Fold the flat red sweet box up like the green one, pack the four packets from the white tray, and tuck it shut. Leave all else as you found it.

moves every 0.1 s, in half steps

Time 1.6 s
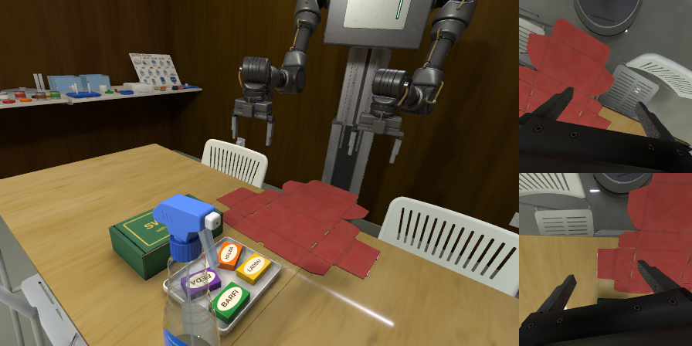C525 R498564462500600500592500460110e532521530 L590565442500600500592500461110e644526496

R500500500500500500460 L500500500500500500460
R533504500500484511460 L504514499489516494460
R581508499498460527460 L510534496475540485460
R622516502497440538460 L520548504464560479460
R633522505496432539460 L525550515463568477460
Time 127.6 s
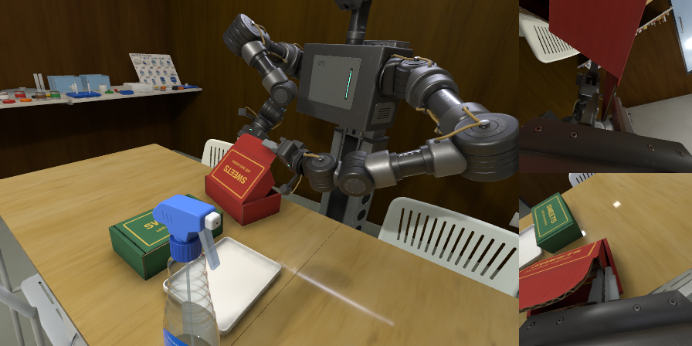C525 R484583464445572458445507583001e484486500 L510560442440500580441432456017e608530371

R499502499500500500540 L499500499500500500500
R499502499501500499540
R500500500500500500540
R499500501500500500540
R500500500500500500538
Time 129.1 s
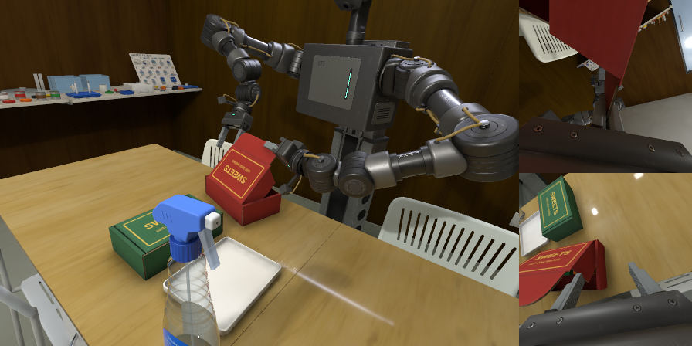C525 R476576475470581450431518570079e457483542 L510560442440499580442432456002e609530371

R435488486496468463500e455552664
R422490439498458456500e477550590
R426496397496452452500e490552498
R462508364495452453500e505552411
R513522343496456457500e521558352
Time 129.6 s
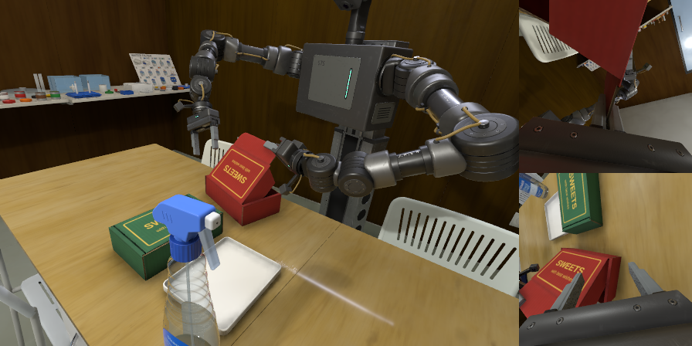C525 R461575459517582446423546545079e451495556 L510560442440499580442432456002e609530371

R565534337496466466500e542566330
R595542344497474473500e559564334
R608546354498478477500e574566339 L500502500
R601546377498482483500
R581542423499490490500
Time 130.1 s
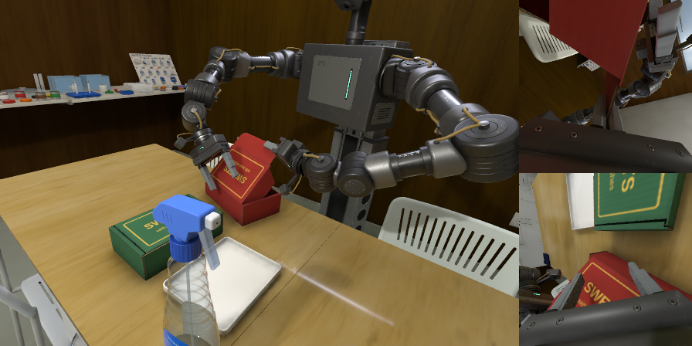C525 R483586421549573453428565525079e466510517 L510560442440499580442432456002e608530371

R555536468 L501506501494500505500
R528520495503500503500 L507516507481498523500
R513510502503498506500 L512526510466498545500
L514536512454498562500
R503504500500498503500 L514540509446498571500e494508503
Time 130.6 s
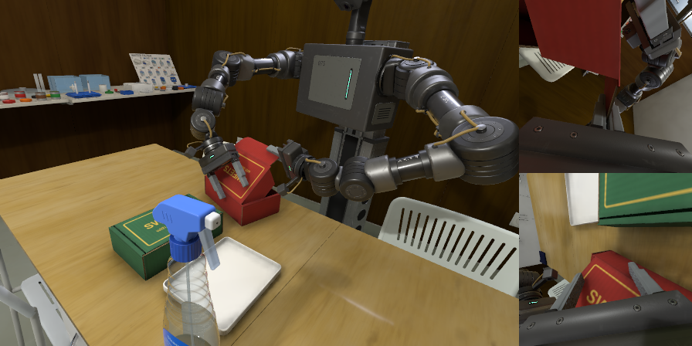C525 R488589420548575454426563525080e470513512 L512564444440499580462412471002e609532371

L510544507442498576500e490510504
R501502501499498501500 L506544503443498577500e486512505
R501502501 L500544500445498576500
R501502501501498501500 L497544497445498576500
R501502501501498501500 L492540494448498573500
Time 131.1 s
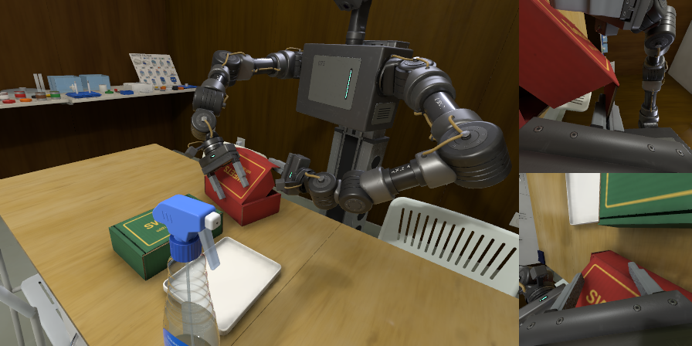C525 R488590420548575455425562523079e470513512 L513575445440500580528406521002e606534372

R503502500 L490534493455500563500
R503500500500498500500 L493520495473500539500
R501500501 L496508498491500517500
hold
hold
L500498500501500501522
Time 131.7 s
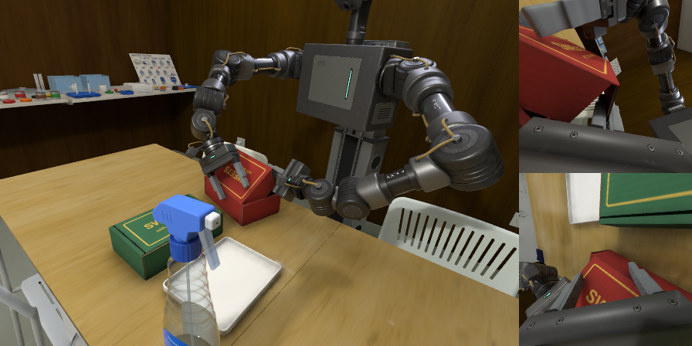C525 R489590420548575455424561522080e470513511 L512579444440501580547420537002e603536373

hold
L499498501
hold
L500500500
R501500499501498501500 L500502500513502482500
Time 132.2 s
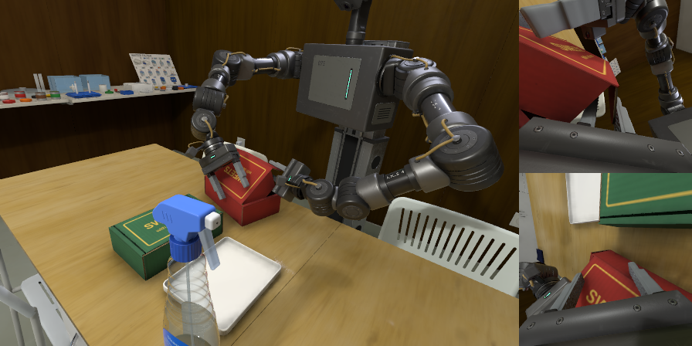C525 R489590420548575455424561522080e470513511 L512578444440500580548420536025e603536373

R501500499501496504500 L499506499530504456500e496500501
R501500499501496504500 L501510499537506434500
L504514502537510422500
R501502501501500501500 L506516500534510416500
R501502501501500501500 L501520499530506412500
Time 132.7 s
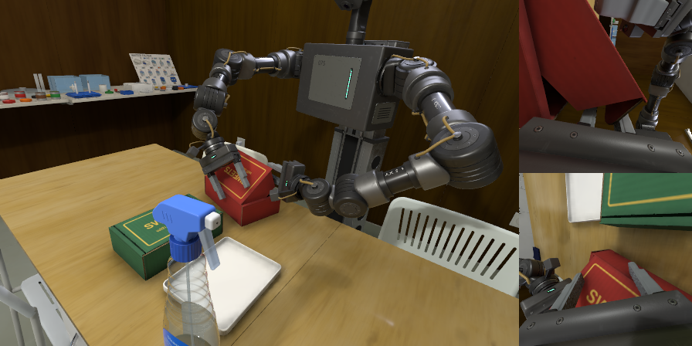C525 R489590420547577457422559521080e471512510 L513580444445506583508401512025e602535373

R503504503503498503500 L500520494523496410500e490470493
R503504503504498504500 L498520491519486412500e490466493
R504506504504498504500 L495516491519476414500
R504506504504496504500 L495514494520468416500
R505508506504494504500 L494516497514462427500
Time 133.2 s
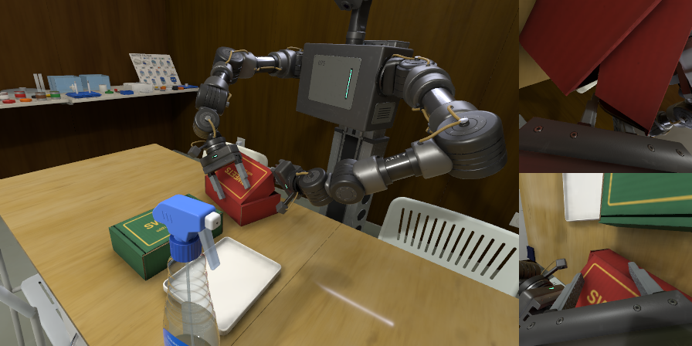C525 R489591420544580459419556521080e472510509 L513584443449528581437424486024e602529371

R507508505504494507500 L493520498507460442500
R507510505505494509500 L494524500497470465500
R507512505507492507500 L497526500489482485500
R507512505508492509500 L501524501486492497500
R507514505508494509500 L506522503489498497500
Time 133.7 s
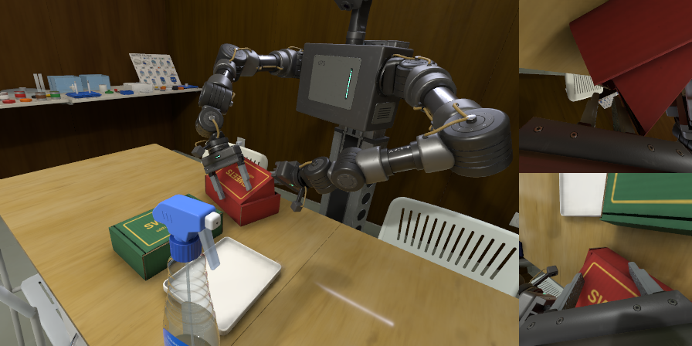C525 R489591420540584464414549517079e475508505 L513589444441543568424442472024e603528371

R505514506508496509500 L507516505493500493500
R505514506508496506500 L506510503495500488500
R506514503507494507500 L518494499498498489500
R506516503505490509500 L539474489e536470489
R506518503507488513500 L561456466502498496500e570456484
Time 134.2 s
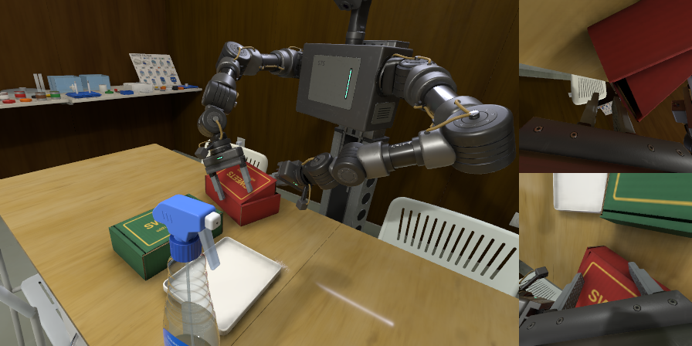C525 R490593421537588469411543515080e478506502 L517590444444550566420446473024e605525370

R503516503511492515500 L573446443503496492500e597444484
R503514503514496515500 L567444428505486479500e597436490
R501514501515498513500 L554448420509476462500e581440496
R499516501515498513500 L540456420512470451500e559446500
R499516501515498513500 L533460421513468447500e541448500
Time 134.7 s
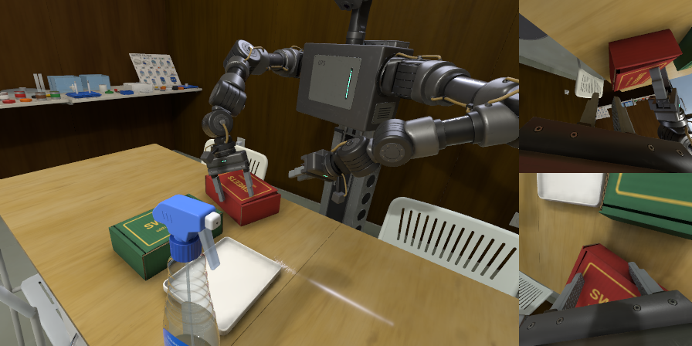C525 R490595421529593479406532515080e486505495 L532577428447558561416466459024e625511368

R499514501511498512500 L530462421512466445500
L531462422512466445500
L522472444509476459500
L510486472505488479500
hold
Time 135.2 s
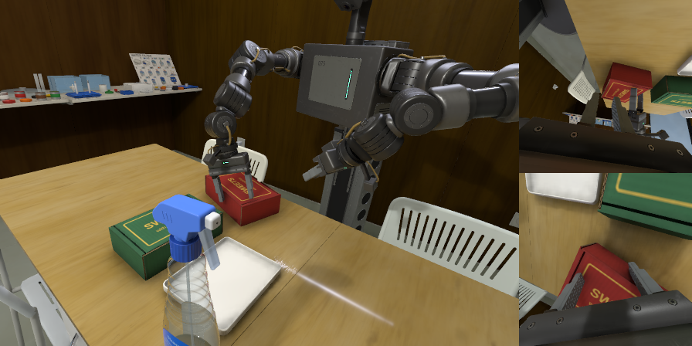C525 R490596421525595484405528515080e490505492 L538570413456570556421500439024e630503369

R500508500
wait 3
L499502499
L497502497
hold
hold
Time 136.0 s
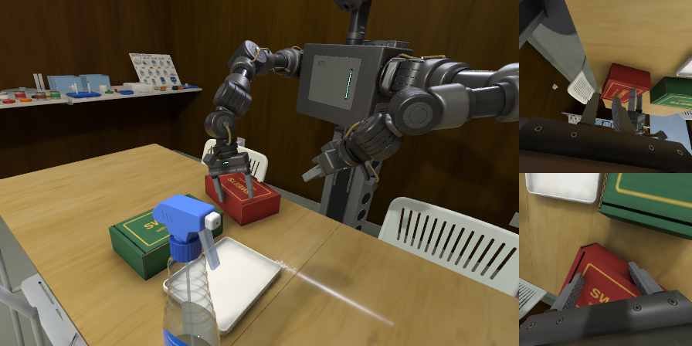C525 R490596421525595484405528515080e490505492 L538570412457570556421500439024e629503369

hold
R499504496483498494500
R497492494471496486500
R486456505476502489500
R476422522493510498500
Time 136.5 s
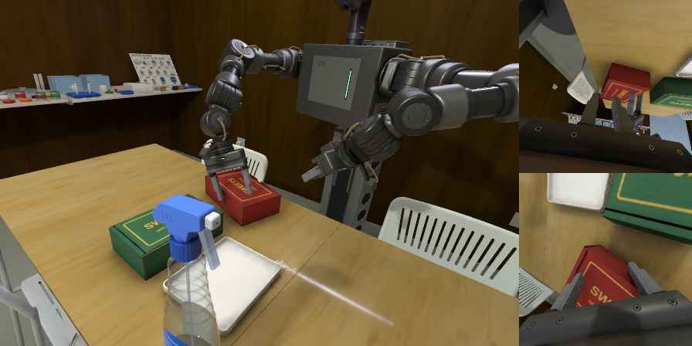C525 R488591421531591472407535511079e481504500 L538570412457570556421501439024e629503369

R468418554507524507500
R466440584515536511500
R459456600518544513500
R456460606519546512500
R458460607519544512500
